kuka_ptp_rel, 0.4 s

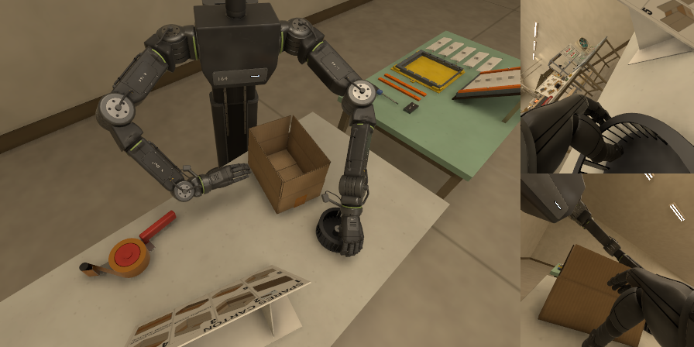R joints 80 39 -126 85 12 60 64, 395 -60 104, -41 63 -66, 6 74 67, 81, tips 12 -11 103, 18 89 104, 4 90 105, -10 90 102, -24 87 86. L joints 73 34 -102 57 63 -23 35, 697 237 42, 13 -3 -99, -97 19 -14, 35, tips 13 -15 105, 18 -63 105, 3 -63 105, -10 -63 102, -23 -66 92. Torso joints 776. Base. Camera 1024 -126 893, -61 15 -78, 19 98 4

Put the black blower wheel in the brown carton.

L: GRIP(21.7)
L: SET_thumb({thumb_x 0.1, thumb_y -5.4, thumb_z 0.0})
L: SET_index({index_x 0.0, index_y 6.1, index_z 0.0})
L: SET_middle({middle_x 0.0, middle_y 6.1, middle_z 0.0})
L: SET_ring({ring_x 0.0, ring_y 6.2, ring_z 0.0})
L: SET_little({little_x -0.1, little_y 5.8, little_z 0.0})
